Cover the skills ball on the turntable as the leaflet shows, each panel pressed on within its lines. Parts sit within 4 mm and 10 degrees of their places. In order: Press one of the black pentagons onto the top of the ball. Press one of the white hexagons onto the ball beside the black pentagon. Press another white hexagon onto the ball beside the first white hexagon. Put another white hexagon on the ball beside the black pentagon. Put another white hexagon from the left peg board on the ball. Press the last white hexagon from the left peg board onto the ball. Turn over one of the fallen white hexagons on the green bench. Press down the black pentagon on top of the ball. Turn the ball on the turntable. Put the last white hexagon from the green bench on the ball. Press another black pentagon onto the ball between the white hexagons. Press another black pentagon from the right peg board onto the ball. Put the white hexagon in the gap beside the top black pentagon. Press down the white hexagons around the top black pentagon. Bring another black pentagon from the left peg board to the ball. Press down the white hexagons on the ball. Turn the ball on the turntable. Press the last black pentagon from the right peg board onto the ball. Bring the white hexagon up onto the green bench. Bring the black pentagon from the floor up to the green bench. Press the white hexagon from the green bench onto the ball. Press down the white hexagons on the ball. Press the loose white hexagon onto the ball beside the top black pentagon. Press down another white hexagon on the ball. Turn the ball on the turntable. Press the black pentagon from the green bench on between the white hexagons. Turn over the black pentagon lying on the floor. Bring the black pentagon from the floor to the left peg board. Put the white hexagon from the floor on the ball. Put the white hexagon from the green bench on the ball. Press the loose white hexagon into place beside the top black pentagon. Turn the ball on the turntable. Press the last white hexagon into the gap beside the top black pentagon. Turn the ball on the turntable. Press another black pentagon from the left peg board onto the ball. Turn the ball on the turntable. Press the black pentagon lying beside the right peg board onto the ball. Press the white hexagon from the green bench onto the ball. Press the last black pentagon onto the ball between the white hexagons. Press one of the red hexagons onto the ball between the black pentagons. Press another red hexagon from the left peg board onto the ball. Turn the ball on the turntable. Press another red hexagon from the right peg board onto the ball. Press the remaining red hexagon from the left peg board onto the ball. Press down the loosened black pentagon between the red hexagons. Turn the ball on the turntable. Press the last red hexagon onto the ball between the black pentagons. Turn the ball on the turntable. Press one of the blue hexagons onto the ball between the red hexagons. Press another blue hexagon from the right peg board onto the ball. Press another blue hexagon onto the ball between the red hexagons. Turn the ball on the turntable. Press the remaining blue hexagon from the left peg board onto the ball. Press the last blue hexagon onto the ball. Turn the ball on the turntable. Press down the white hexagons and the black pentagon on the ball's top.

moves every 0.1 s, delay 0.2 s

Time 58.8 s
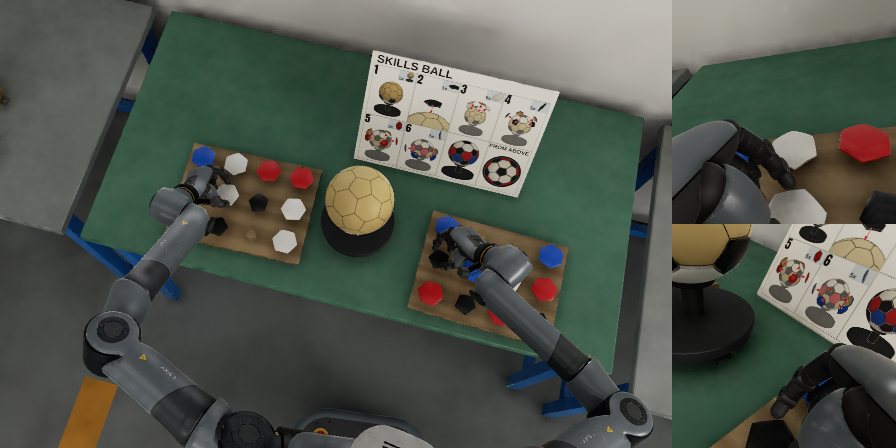C571 R565880358461591487483507598017t516523624i525569625m506544576r487540567e634824263 L437878399542591500513494401024t517482624i526426625m506456575r487460567e406794293

R500502500
R500500500t501501500 L500499500
Ri500501499
hold
Rt500502500
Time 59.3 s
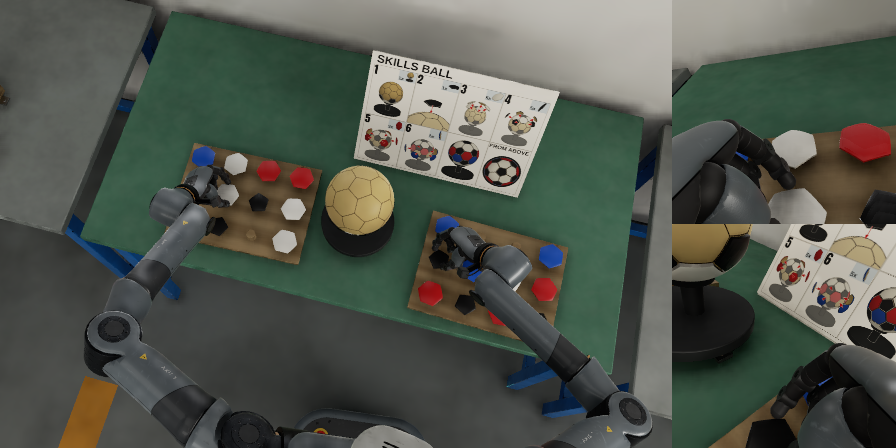C571 R565880359461591487483507598018t517522624i526569625m506544576r487540567e634824263 L437879399542591500513494401024t517482624i526426625m506456575r487460567e407794294

hold
hold
Rt500504499i500498500m500500499r500500499
Rt501506499i500496500m500500497r500500497 L500501500
Rt500504499i500498500 L500502500
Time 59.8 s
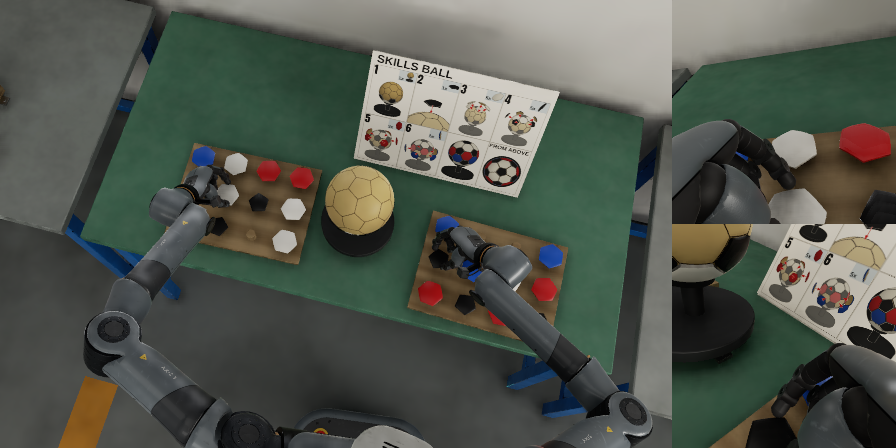C571 R565880358461591487483507598017t517523624i526570624m506544575r487540567e634824263 L437879399542591501513494401024t517482624i526426625m506456575r487460567e407794294

Rm500500497r500500497 L500502500
Rm500500497r500500497 L500502501
Rm500500497r500501498 L500502501
Rt500501500 L500502500
Ri500501500 L500502500
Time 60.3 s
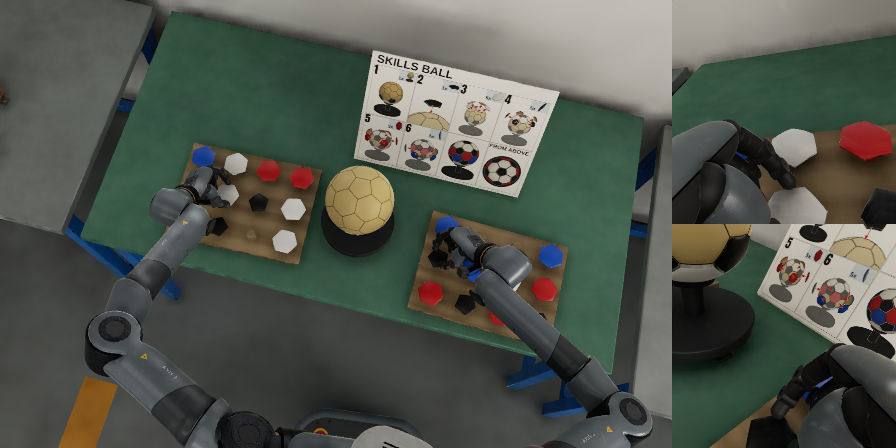C571 R565880358461591487483507598014t517526623i525568625m506544571r487540563e634824263 L437880399542591500513494401024t517482624i526426625m506456575r487460567e407795294

Rt500499500
Ri500499500m500500501r500500501 L500502501
R500500500i500499500m500500502r500500502 L500500500t499500500
hold
Ri500501500m500500502
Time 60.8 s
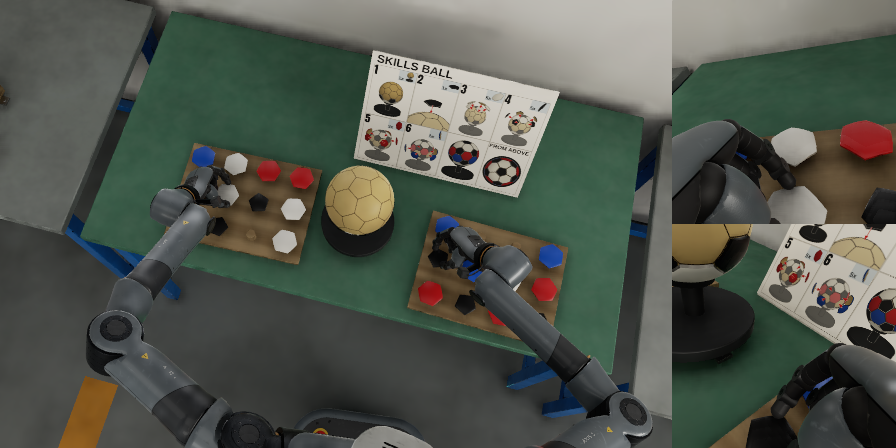C571 R565880358461591487483507598014t517525623i525568625m506544570r487541562e634824263 L437880399542591501514494401025t517482624i526426625m506456575r487460567e407796294

hold
Lt500499500
Rr500499501
Rt500504500i500497500 Lt500498500i500502500
Rt500508499i499493499m500500498r500500498 Lt500493499i499506499m500500499r500500499
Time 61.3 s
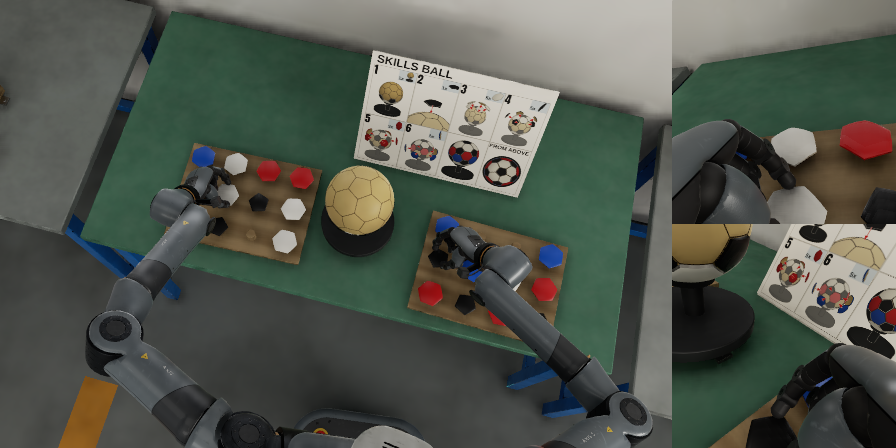C571 R565880358461591487483507598015t517525623i526569625m506544572r487541564e634824263 L437880399542591500513494401024t517482624i526426625m506456575r487460567e407795294

R500501500t501511498i499491498m500500497 L500501500t500490498i499509498m500500497r500500497
Ri499491498m500500497r500500497 Li499509498
Ri499490497m500500497r500500497 Lt501492499m500500497r500500497
Rt501511497m500500497 Lm500500497r500500497
Rt501513497i499488497m500500497r500500497 Lt501490498i499509498m500500497r500500497
